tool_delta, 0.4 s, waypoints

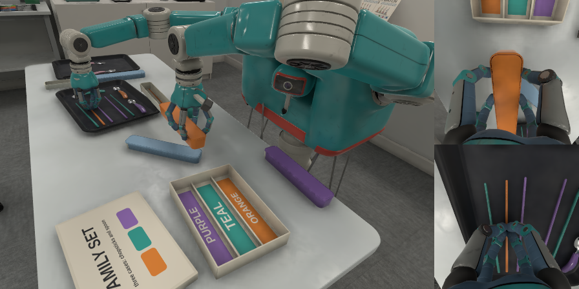R -416 439 828, -1 100 0, 99 1 -10, 4, tips 0 -8 124, 9 0 124, 0 9 123, -8 0 124. L -50 356 579, 1 100 1, -24 1 -97, 57, tips 0 35 123, 35 0 122, 0 -35 122, -35 0 122. Base. Camera 455, 3 57 82, 100 -6 0

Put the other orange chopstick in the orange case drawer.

R501500493500500500496t500507496i490500493m500490494r510500494 L499500500500500500485t500474490i462497481m502537482r537497482
